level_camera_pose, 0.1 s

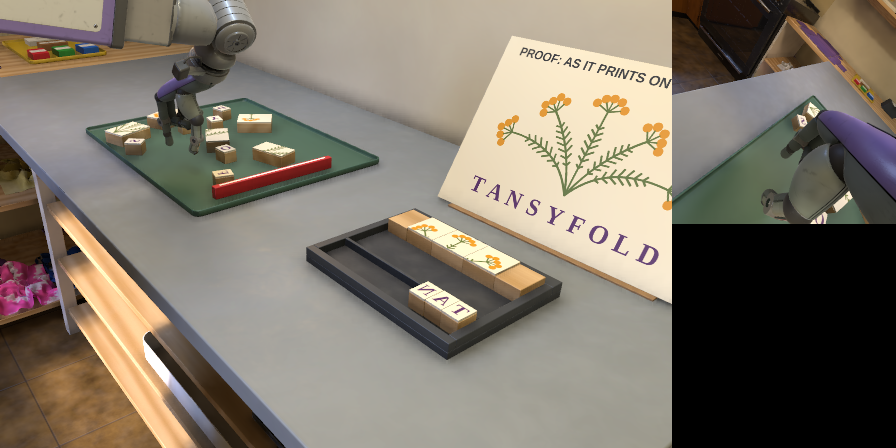R -253 373 1010, 0 100 -1, -82 0 58, 23, tips 15 19 122, 15 76 123, 6 36 87, -8 32 78, -18 33 70. Base. Camera 443, 1 46 89, 100 -2 0
R437593502500600499418500558023t500500500i500500500m500500500r500500500l500500500 B500500500

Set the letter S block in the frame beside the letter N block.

R425593514500600500407500538023m500499500l501500501
